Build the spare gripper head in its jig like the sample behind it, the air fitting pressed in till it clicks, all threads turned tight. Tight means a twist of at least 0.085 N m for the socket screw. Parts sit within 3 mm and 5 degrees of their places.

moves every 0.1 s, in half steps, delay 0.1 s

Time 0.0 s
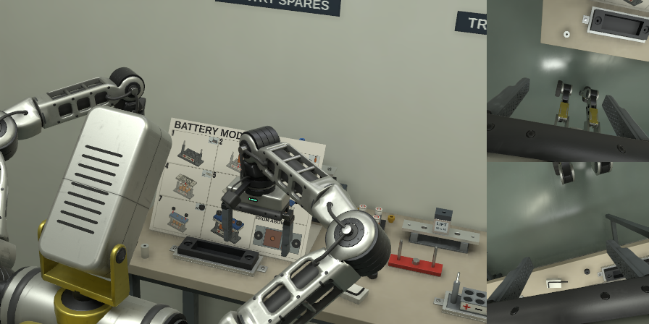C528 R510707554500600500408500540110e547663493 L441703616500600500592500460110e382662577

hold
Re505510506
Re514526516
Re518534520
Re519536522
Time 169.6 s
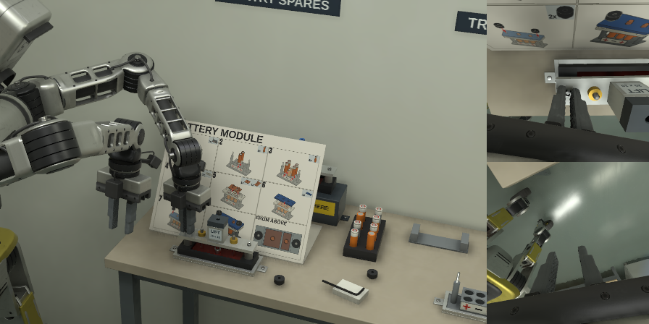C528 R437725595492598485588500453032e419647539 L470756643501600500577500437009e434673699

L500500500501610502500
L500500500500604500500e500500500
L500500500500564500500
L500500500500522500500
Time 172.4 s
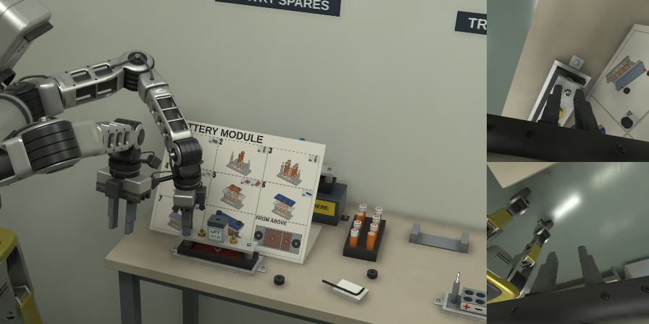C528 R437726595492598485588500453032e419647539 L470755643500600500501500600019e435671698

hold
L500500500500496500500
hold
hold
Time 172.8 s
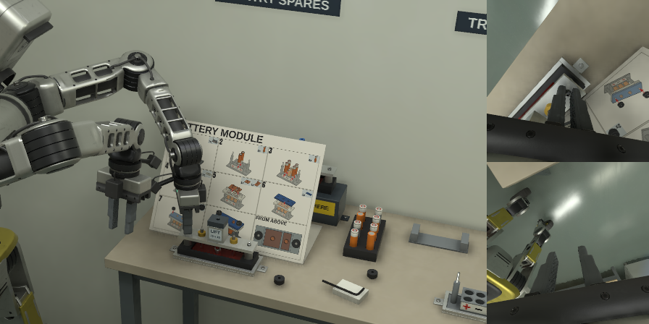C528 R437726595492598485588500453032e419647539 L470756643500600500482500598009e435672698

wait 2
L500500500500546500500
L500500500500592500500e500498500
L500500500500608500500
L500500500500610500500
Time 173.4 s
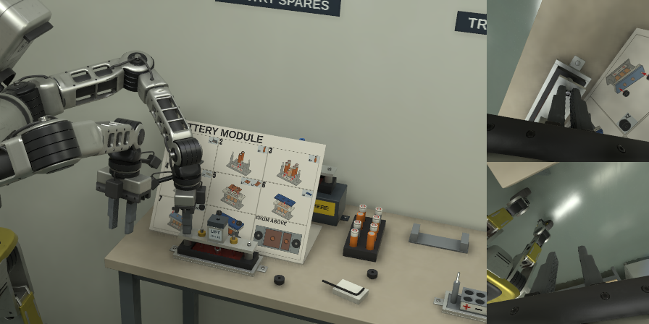C528 R437725595492598485588500453032e419647539 L470756643500600500516500599009e435672698

L500500500500610500500
L500500500500610500500e500498500
L500500500500610500500
L500500500500610500500
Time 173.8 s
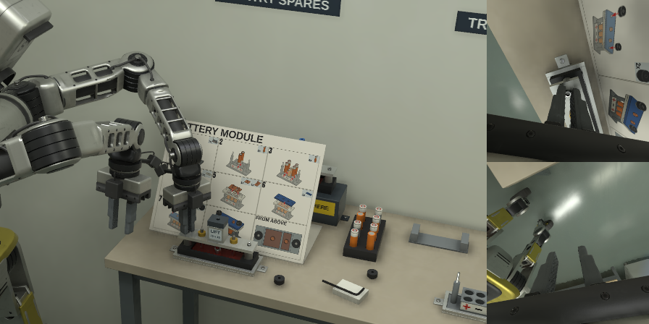C528 R437725595492598485588500453032e419647539 L470756643500600500584500554009e435672698

L500500500500610500500
L500500500500610500500e501498497
L500500500500610500500
L500500500500610500500
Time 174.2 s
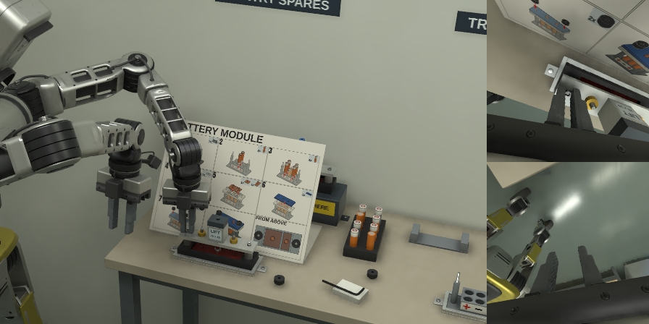C528 R437726595492598485588500453032e419647539 L470756643501600500593500464009e434672699

L500500500501610502500
L500500500501610502500e500498500
L499500498500610500500
L500500500500610500500
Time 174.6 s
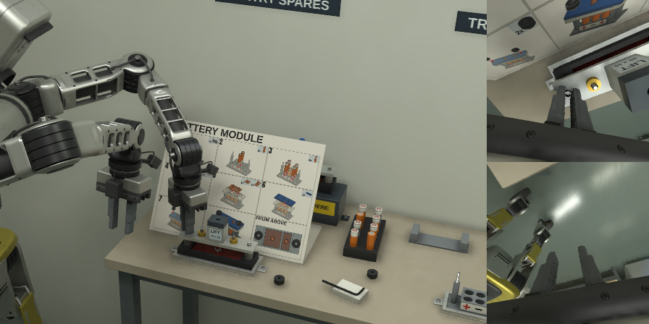C528 R437726595492598485588500453032e419647539 L470756643500600500546500411009e434673699

L500500500500610500500
L500500500500610500500e500500500
L500500500500610500500
L500500500500602500500
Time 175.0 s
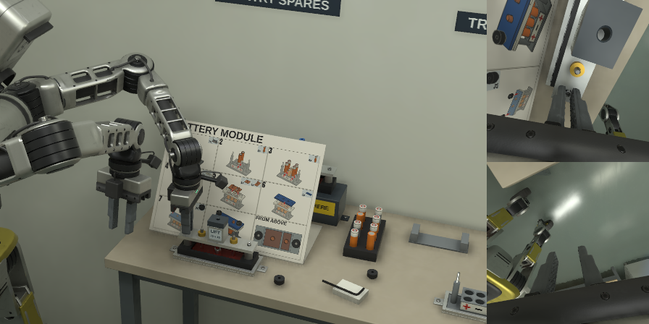C528 R437725595492598485588500453032e419647539 L470756643500600500465500406009e434673699

L500500500500564500500
hold
L500500500500504500500
hold
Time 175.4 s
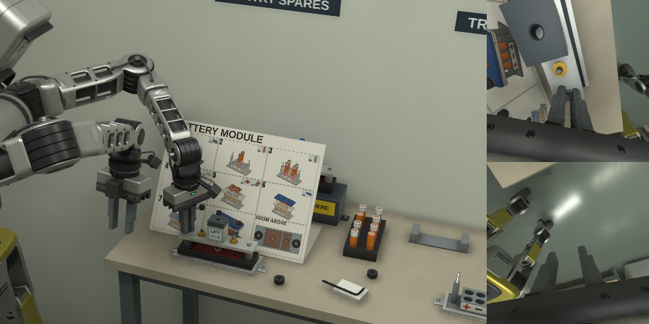C528 R437726595492598485588500453032e419647539 L470756643500600500425500434009e434674699

hold
L500500500500500500510
hold
hold
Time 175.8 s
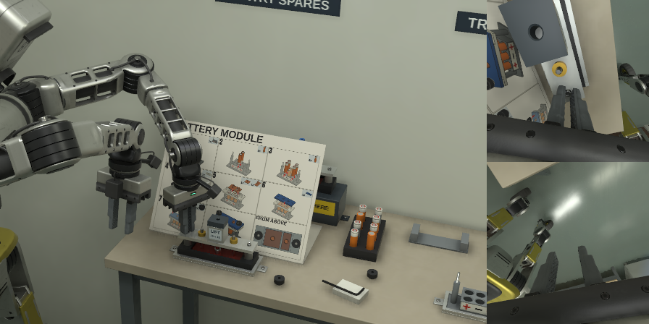C528 R437726595492598485588500453032e419647539 L470756643500600500425500434019e434674699

hold
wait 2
L501478502500496500500
L501452508500488500503e490474511
L502426530500464500500e477464526
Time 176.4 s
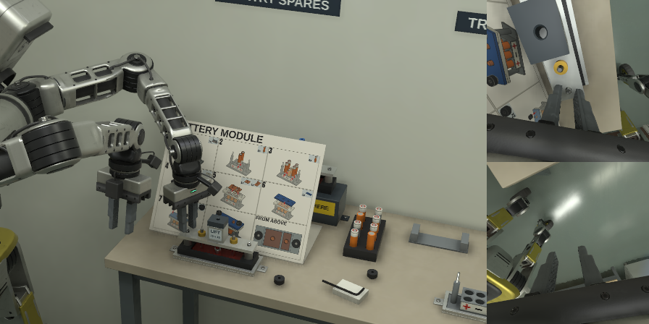C528 R437726595492598485588500453032e419647539 L470752643500600500426500433019e434673700

L505412550500438500504
L506408563500422500500
L507408569501416502500
L508408571501412502500
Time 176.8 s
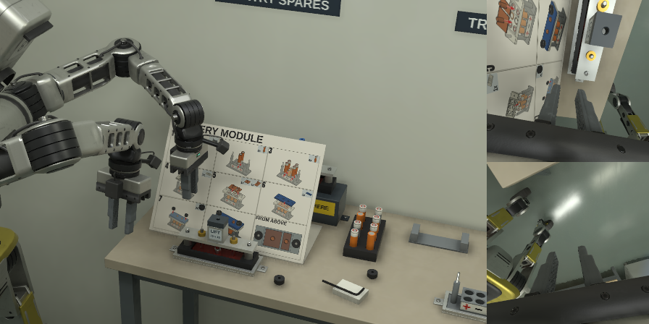C528 R437726595492598485588500453032e419647539 L471733655501600500467500406024e426666708

L508410571500408500505e460478529
L509412573500408500500e461480526
L508414577500406500500e468486521
L511418583501406502500e472488517
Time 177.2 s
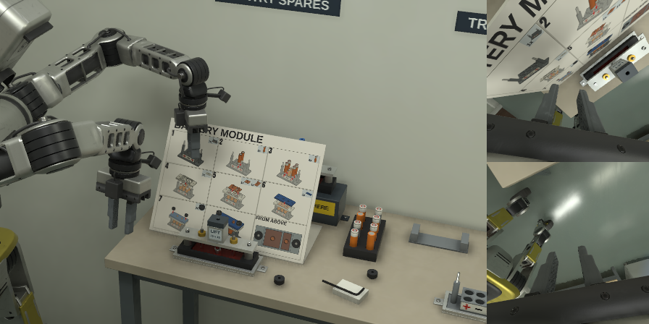C528 R437725595492598485588500453032e419647539 L473713671501600500535499406029e417662715

L511426589501408502505e477490512
L512442595500410500500e477492512
L513462602502414499500e482500513
L513498604503430501500e486514513
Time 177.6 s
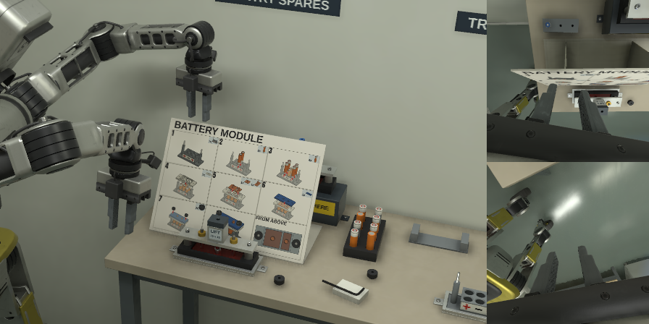C528 R437726595492598485588500453032e419647539 L475698691500600499588499452034e411660718

L513538602503446501500e487524515
L506570587502448499500e478528519
L500590568501444497500e480534520
L492602550500438500500
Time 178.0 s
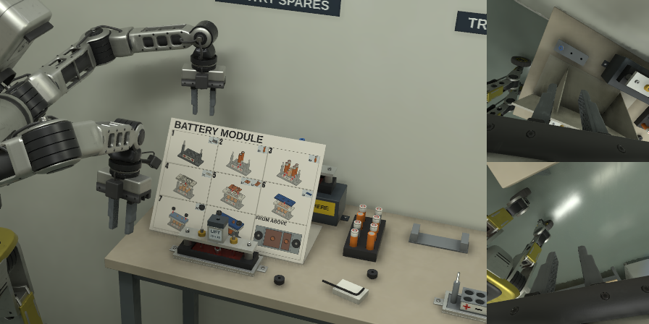C528 R437726595492598485588500453032e419647539 L477708711500600500600500495034e407664722

L488610536500432500500
L484612523502430499500
L481608515502430499500
L481602511499434498500
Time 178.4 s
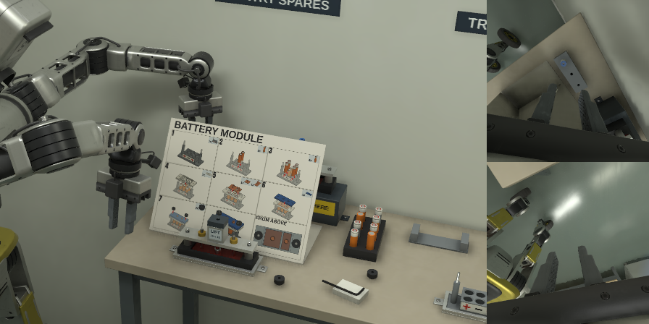C528 R437726595492598485588500453032e419647539 L473732719499600500589500546034e402672725

L484596507499440498500
L486582502500450500500
L487566501500462500500
L493542499500478500500
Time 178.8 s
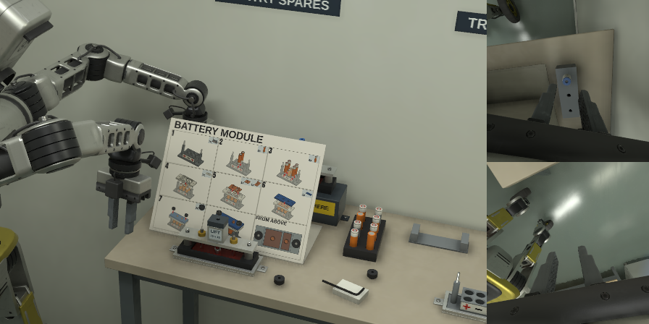C528 R437726595492598485588500453032e419647539 L470752720500600500562500578034e401677726

L497520499
L499506498
hold
L500500500
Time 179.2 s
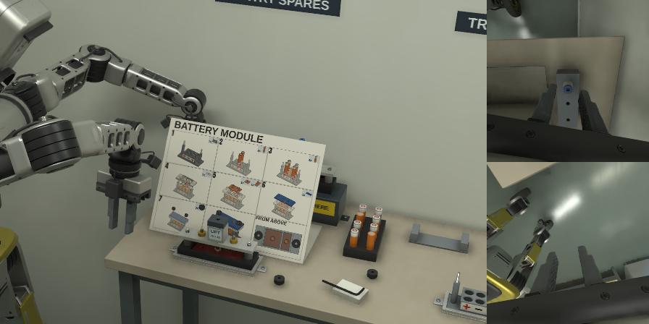C528 R437726595492598485588500453032e419647539 L469756720500600500557500582034e402677726

hold
L500504500
L502520499
L502534499
L502530499
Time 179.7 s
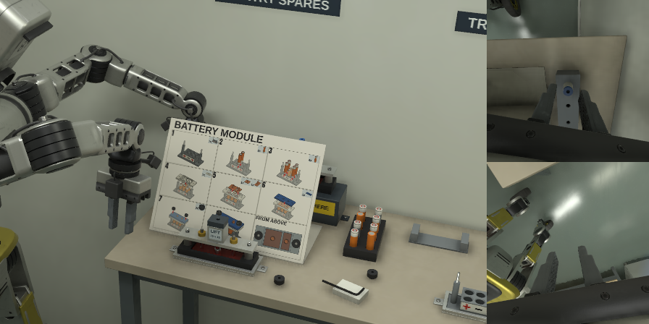C528 R437726595492598485588500453032e419647539 L469759720500600500557500582034e402678726

L500518500
hold
L500502500
L500500500499500498466
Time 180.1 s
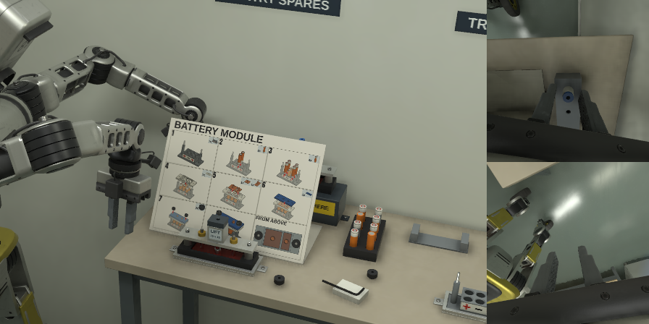C528 R437726595492598485588500453032e419647539 L469763720500600500557500582034e404678725

hold
hold
hold
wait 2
L500480500
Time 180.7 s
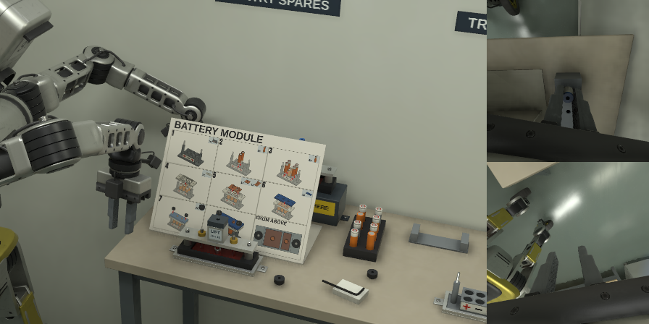C528 R437726595492598485588500453032e419647539 L469763720500600500557500582014e404678725

L501458502
L503430503
L507408506
L513394505501500502500
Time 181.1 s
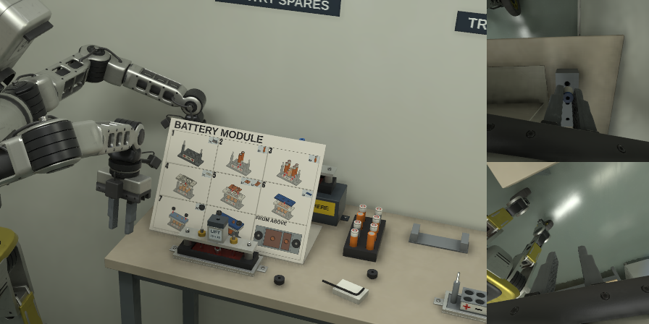C528 R437726595492598485588500453032e419647539 L470754720501600500557500582014e401677726

L520390504
L527390501
L531392495
L530394480
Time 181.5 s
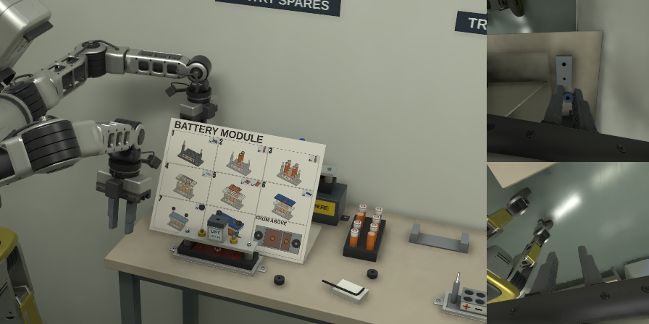C528 R437726595492598485588500453032e419647539 L474730721500600500557500582014e402674726

L528396464
L522402446
L518412433e533460472
L514424419e533460470
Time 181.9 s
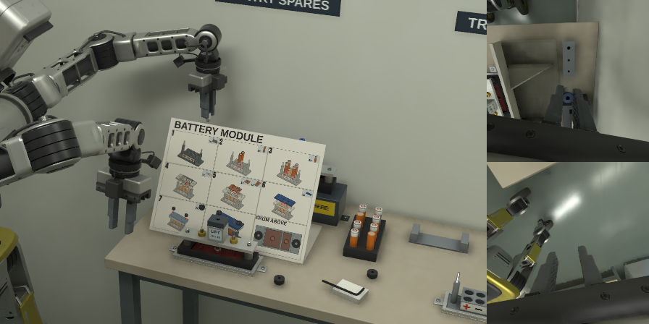C528 R437726595492598485588500453032e419647539 L480707713500600500557500582014e410667721

L514440408e531460466
L513468398
L513496391
L511524392
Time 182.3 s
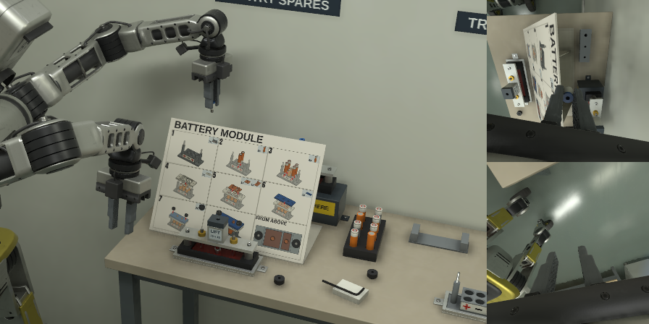C528 R437726595492598485588500453032e419647539 L483694693500600500557500582014e417659714

L510544395
L510558401
L508564406
L508568411
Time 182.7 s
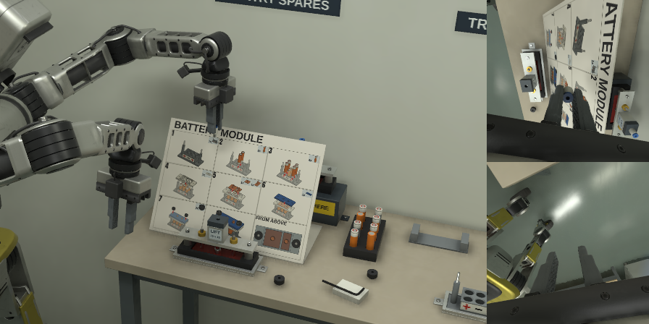C528 R437725595492598485588500453032e419647539 L486702670500600501557500582014e425659707

L508570415
L507568422e534510458
L507566427
L505562434
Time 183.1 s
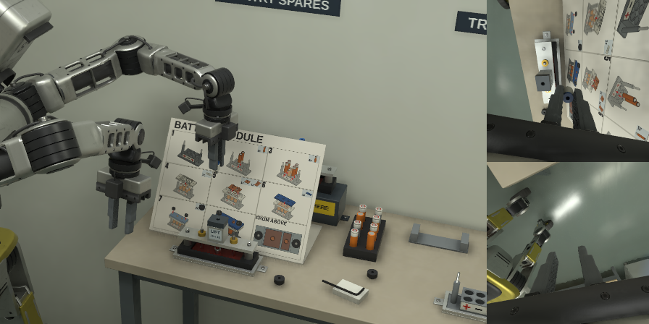C528 R437725595492598485588500453032e419647539 L487717651500600500557500582014e433661698

L506560440
L506558454
L502552466
L501534482
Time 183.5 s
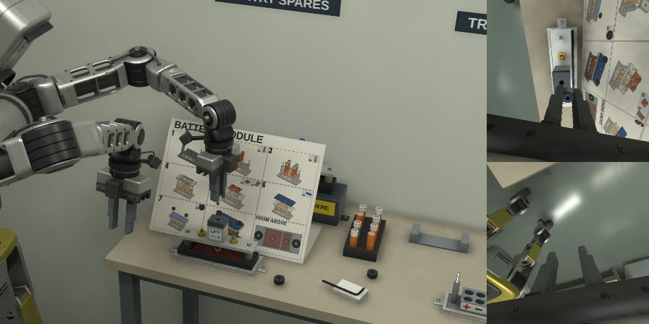C528 R437726595492598485588500453032e419647539 L489731638500600500557500582014e439666689

L502518495
hold
L500502500
hold
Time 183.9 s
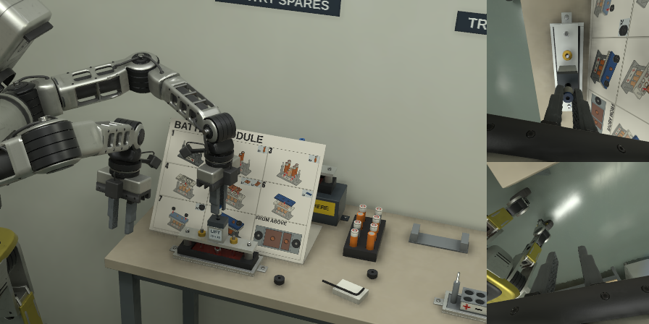C528 R437726595492598485588500453032e419647539 L489736636500600500557500582014e440668687

hold
L498504501
L498510501
L500512500
L500512500
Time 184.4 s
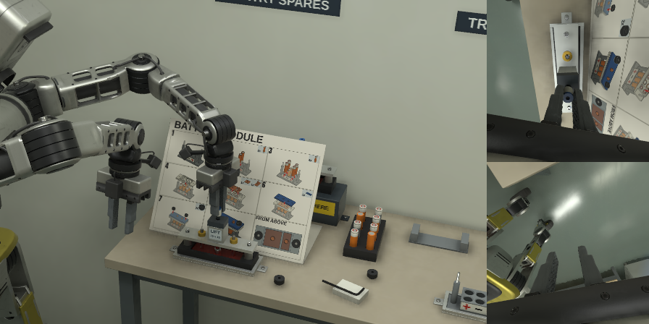C528 R437726595492598485588500453032e419647539 L489738636500600500557500582014e440669687

hold
L500502500
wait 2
L500504500
L500508500
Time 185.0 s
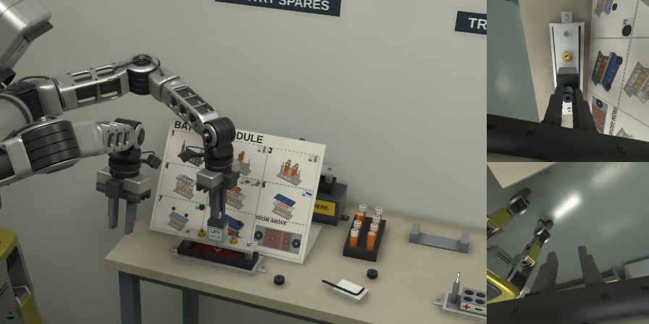C528 R437726595492598485588500453032e419647539 L489739636500600500557500582014e440670687

L500510500
L500510500
L500512500
L500516500
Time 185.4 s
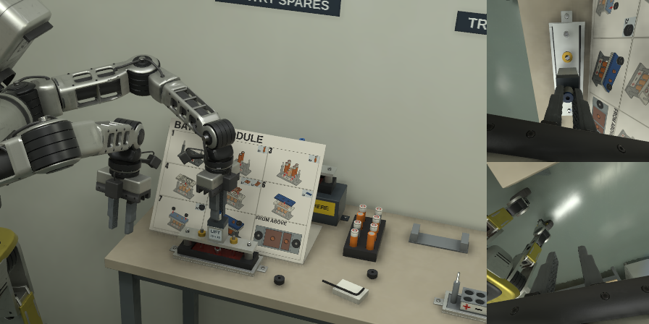C528 R437725595492598485588500453032e419647539 L489740636500600500557500582014e440670687

L500520500
L500524500
L500528500
L500530500
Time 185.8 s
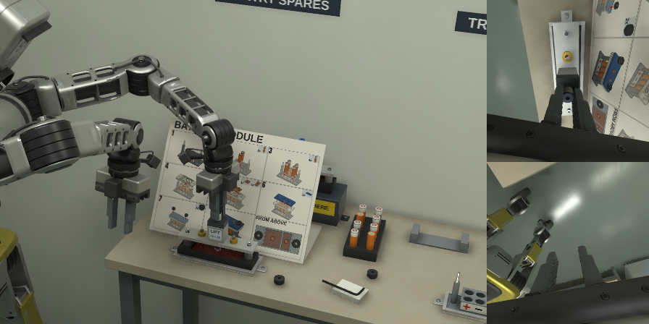C528 R436725595492598485588500453032e419647539 L489740636501600500557500582014e441670687

L500530500
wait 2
L500522500
L500516500
L500508500
L500502500
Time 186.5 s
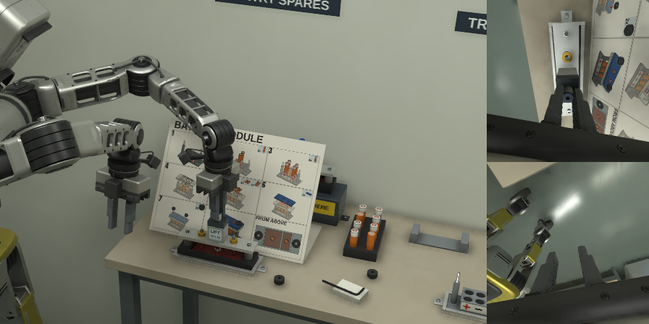C528 R437726595492598485588500453032e419647539 L489740636500600500557500582014e441670687

L500498500
L500496500
L500494500
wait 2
L499496498
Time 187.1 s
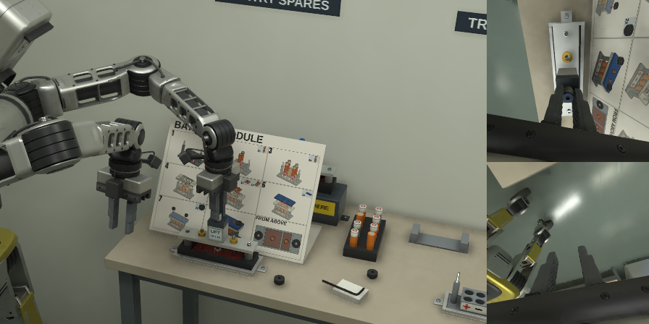C528 R437725595492598485588500453032e419647539 L489740636500600500557500582014e440670687

L499500498500500500518
hold
hold
hold
L501498502
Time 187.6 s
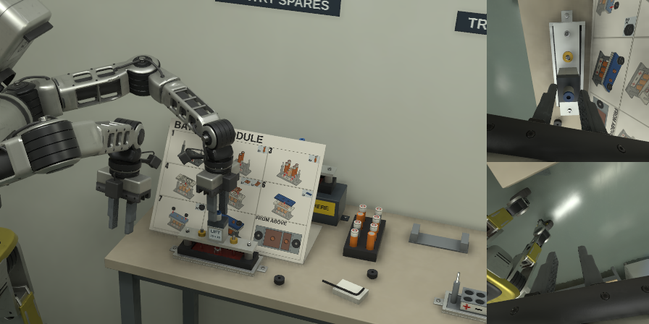C528 R437725595492598485588500453032e419647539 L489740636500600500557500582032e440670687

L500484500
L498466501500500500503
L487448510
L473438523500500500506e479466531
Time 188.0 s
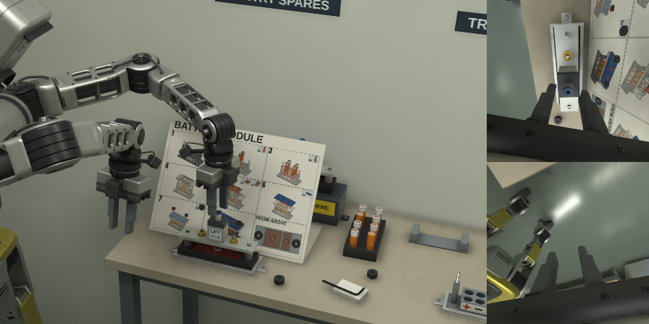C528 R437726595492598485588500453032e419647539 L488735636500600500557500582035e440669688

L456444539e465468553
L442454552500500500508
L434464558
L432472559501500502506
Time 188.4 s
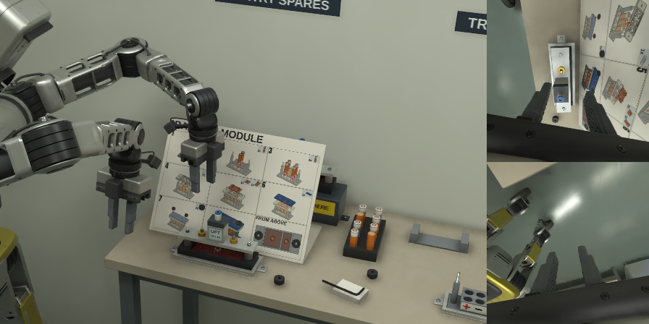C528 R437726595492598485588500453032e419647539 L478723645501600500557500582050e433663699

L434478558
L440480553501500502504
L450482544
L461486535
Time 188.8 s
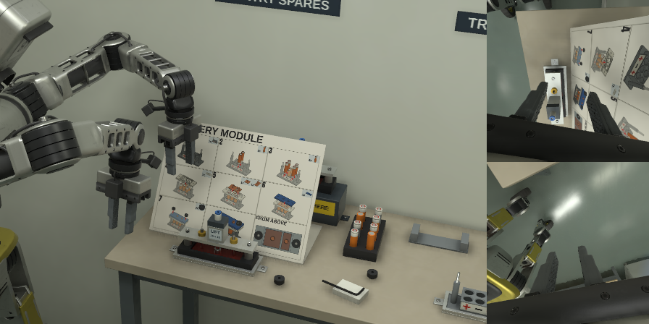C528 R437726595492598485588500453032e419647539 L464718657501600500557500582060e420664713

L478494519
L494498505
hold
hold
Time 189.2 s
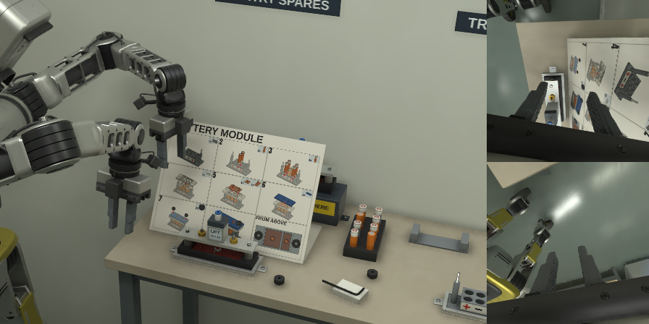C528 R437726595492598485588500453032e419647539 L460717661500600500557500582060e415665717

hold
hold
hold
hold
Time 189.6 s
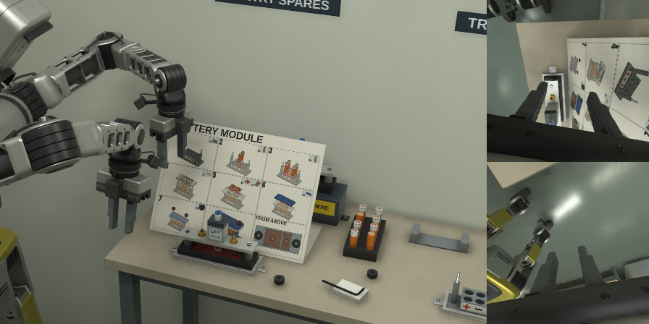C528 R437726595492598485588500453032e419647539 L460717661500600500557500582060e415665717

hold
hold
hold
hold
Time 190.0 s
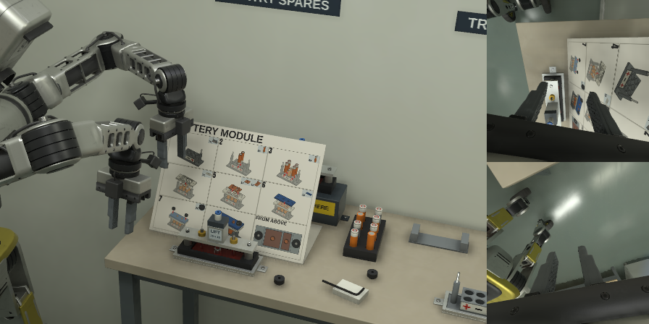C528 R437726595492598485588500453032e419647539 L460717661500600500557500582060e415665717

done
